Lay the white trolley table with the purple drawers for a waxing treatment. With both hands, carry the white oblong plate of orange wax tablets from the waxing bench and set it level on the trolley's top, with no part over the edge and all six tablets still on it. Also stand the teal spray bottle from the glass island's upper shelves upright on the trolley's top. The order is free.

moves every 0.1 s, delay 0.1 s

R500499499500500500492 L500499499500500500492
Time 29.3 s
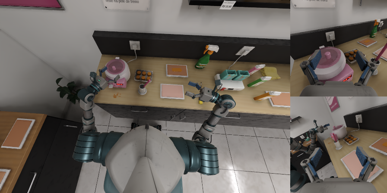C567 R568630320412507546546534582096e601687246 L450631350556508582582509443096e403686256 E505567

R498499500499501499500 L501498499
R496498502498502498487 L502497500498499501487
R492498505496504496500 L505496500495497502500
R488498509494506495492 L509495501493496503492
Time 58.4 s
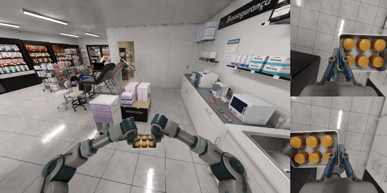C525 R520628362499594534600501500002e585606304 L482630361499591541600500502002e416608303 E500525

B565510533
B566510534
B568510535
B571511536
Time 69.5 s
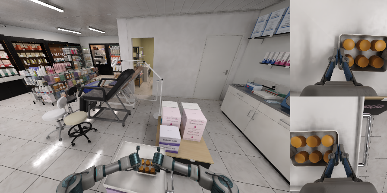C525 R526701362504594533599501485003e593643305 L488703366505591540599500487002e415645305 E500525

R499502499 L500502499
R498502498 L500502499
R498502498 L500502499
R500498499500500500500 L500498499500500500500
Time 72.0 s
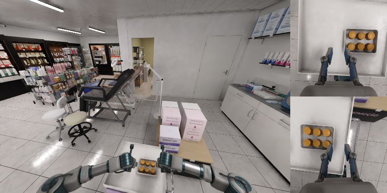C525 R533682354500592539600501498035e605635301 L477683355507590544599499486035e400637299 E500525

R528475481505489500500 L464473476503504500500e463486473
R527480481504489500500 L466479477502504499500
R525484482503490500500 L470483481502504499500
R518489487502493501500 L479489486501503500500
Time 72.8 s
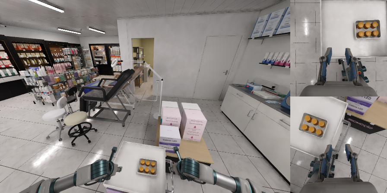C525 R550668342490587547598499522040e627629283 L456669342511587549597500477040e378630281 E500525

hold
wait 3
L499499499
hold
hold
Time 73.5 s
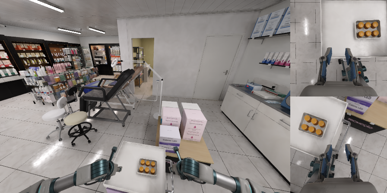C525 R550668342490588547598499522040e627629283 L456669341511587549597500478040e378630281 E500525

hold
R500497499 L500497499
R500494499e500498500 L500494499e501500500
R500489499e499497499 L500489499e502499500
R500484498e498495499 L500484499e502496500
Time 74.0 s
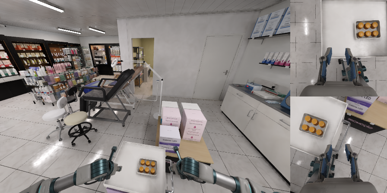C525 R550668343490588547598499522040e627630284 L456669342511587549597500478040e378632281 E500525

R500481498e498491499 L500481499e502491499
R500477499e498487499 L500477499e502486499
R500473499e497484499 L500473499501500500500e503484499
R500471499e497484500 L500471498e503484500
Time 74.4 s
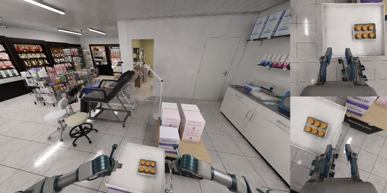C525 R550667347490588547598499522040e626634287 L456668346511587549597500478040e379636285 E500525

R499473499e497483500 L501473499e503483500
R499477499500500501500e498483499 L500477500e503483500
R500477499e498483499 L500477500e502483500
R501477499e498483500 L500476499e502483500
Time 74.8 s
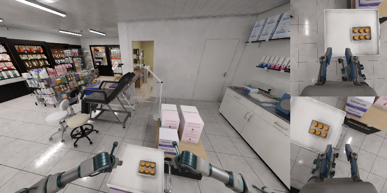C525 R550666350489588547598500522040e625636290 L456667350511586549597500477040e380638288 E500525

R500480499e498484500 L500480498e502484500
R500480499e498485500 L500481498e502485500
R500479499e498484500 L500479499e502484500
R500478499e498484501 L500478499e502484500
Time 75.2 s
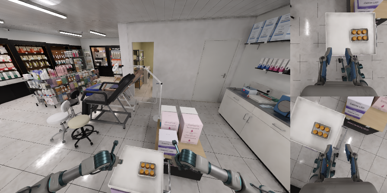C525 R550666352489588547598500522040e624637292 L456667352511586549597500477040e380639289 E500525

R500479499e497485501 L500479499e502485501
R500480499e498485501 L500480499e502485501
R500482499e498486501 L500482499e502486501
R500484499e498487501 L500483499e502487500
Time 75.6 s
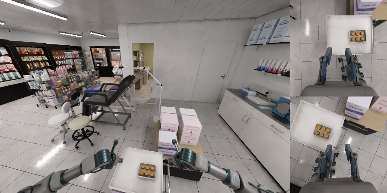C525 R550666354489588547598500522040e624638293 L455667353511586549597500477040e381640290 E500525

R500482499e498486501 L500481499e502486500
R500480499e498485501 L500481499e502485501
R499480499e498486501 L500481499e502486501
R499481498e497486501 L500481499e502486501
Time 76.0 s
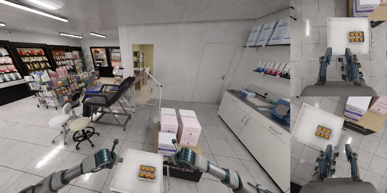C525 R550666355489588547598500522040e623639294 L456667354511586549597500477040e381641291 E500525

R500479498e498484501 L500478499e502484501
R500480499e498485501 L500480498499500500500e502485501
R500480499e498485501 L500481498e502485501
R500479499e498485501 L500479499e502485501
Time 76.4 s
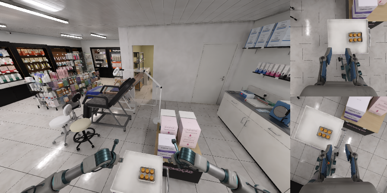C525 R550666355489588547598500522040e623641294 L456667354512587548597500477040e382642291 E500525

R500480499e497486501 L500479499e502486501
R500481499e497486501 L500481499e502486500
R500483498e498487500 L500484499e502487499
R500488498e498492500 L500487499e502491500
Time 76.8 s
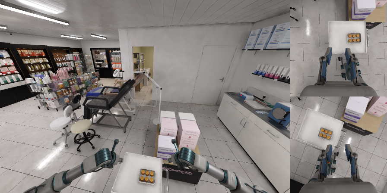C525 R550667355489588547598500522040e622644294 L455668354512587548597500477040e382645291 E500525

R500492499e497498501 L501492498e501499500
hold
L500498499
hold
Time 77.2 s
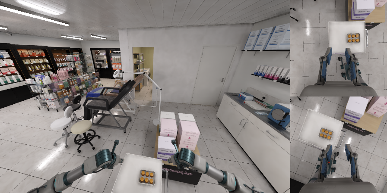C525 R550668355489588547598500522040e622645294 L456669354512587548597499477040e383646291 E500525

hold
R500498498
B500503501
L500498499 B500509503
B501517505
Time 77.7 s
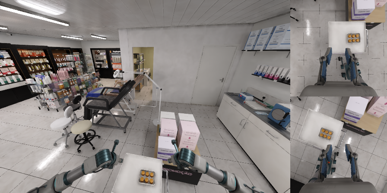C525 R550668355489588547598500522040e621645294 L455669354511587548597500477040e382646291 E500525

B501525507
B501533509
B500540512
B501546514
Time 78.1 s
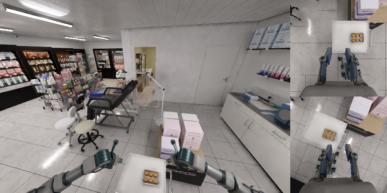C525 R547668355489587547597500522040e613645295 L452669354511587548597500477040e374646289 E500525

B501551515
B501556517
B500559519
B501564520
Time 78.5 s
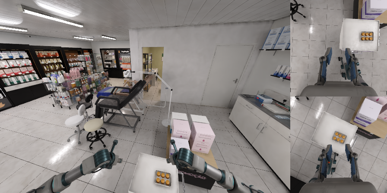C525 R548668355489588547597500522040e619645295 L453669354512587548597500477040e380646290 E500525

B501566520
B501569521
B501571521
B501571521
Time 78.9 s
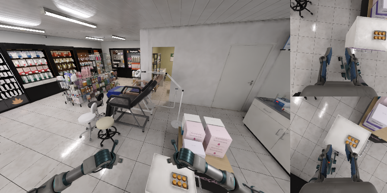C525 R549668355489588547598500522040e615645295 L454669354511587548597500477040e376646290 E500525

B500570521
B500569522
B501566521
B501564519
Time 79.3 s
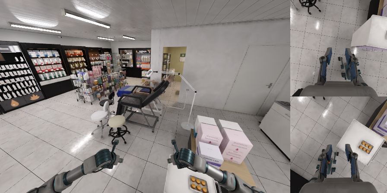C525 R550668355490588547598500522040e622645293 L456669354512587548597499477040e383646291 E500525

B501560518
B501555517
B501549515
B500543513
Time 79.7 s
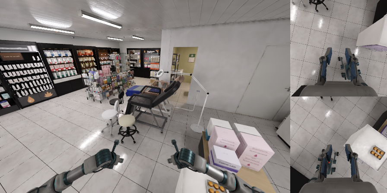C525 R551668355490588547598499522040e624645293 L456669354512587548597499477040e384646291 E500525

B500537511
B501530509
B501523507
B500515505
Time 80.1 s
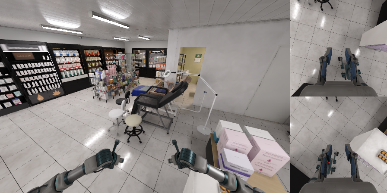C525 R552668355490588547598499522040e625645293 L458669354512587548597499477040e386646292 E500525

B500508503
B501503501
B504502501
B508503503
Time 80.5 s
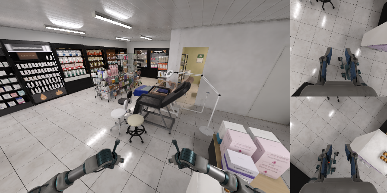C525 R552668355490588547598500522040e626645293 L458669354512587548597499477040e386646293 E500525

B512505505
B516508507
B520511509
B524512510
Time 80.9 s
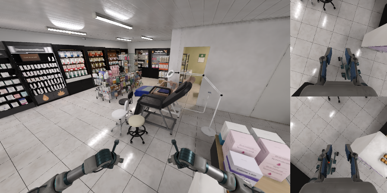C525 R549668356489587547598500522040e620645294 L455669355511587548597500477040e381646292 E500525

B527513511
B531514513
B534516515
B538518516
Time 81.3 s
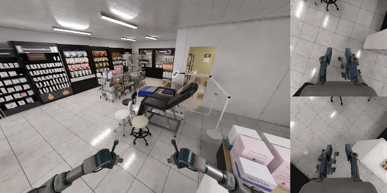C525 R549668355489587547598500522040e620645297 L455669355512587548597500477040e381646293 E500525

B540519517
B543521519
B546523521
B549524522
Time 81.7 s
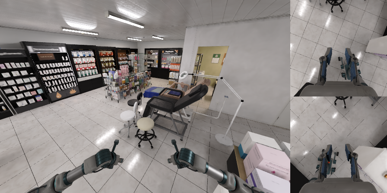C525 R549668355489588547598500522040e621645294 L455669355511587548597500477040e381646292 E500525

B552526522
B554527523
B557528525
B559529526
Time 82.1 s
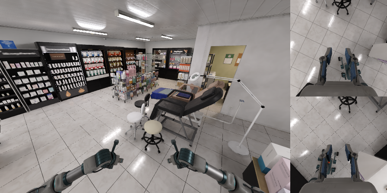C525 R549668355489588547598500522040e621645294 L455669354511587548597500477040e381646291 E500525

B560530526
B561531526
B564532527
B565532529
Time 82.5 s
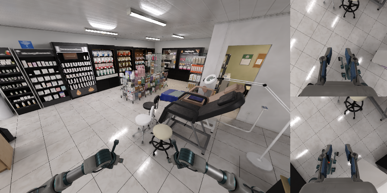C525 R549668355489588547598500522040e618645299 L455669354511587548597500477040e379646294 E500525

B566533529
B566533529
B566533529
B567533529
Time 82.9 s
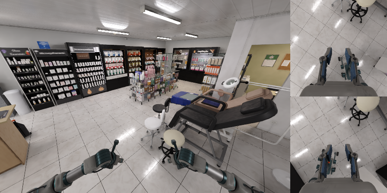C525 R549668355489588547598500522040e619645298 L455669354512587548597500477040e379646293 E500525

B568534529
B566533529
B565533529
B566533528
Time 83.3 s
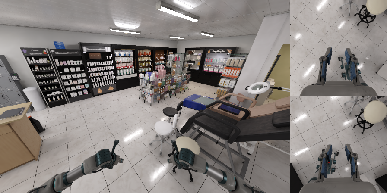C525 R550668355489588547598500522040e621645293 L455669354512587548597500477040e382646291 E500525

B565533528
B563532528
B563531527
B561530526
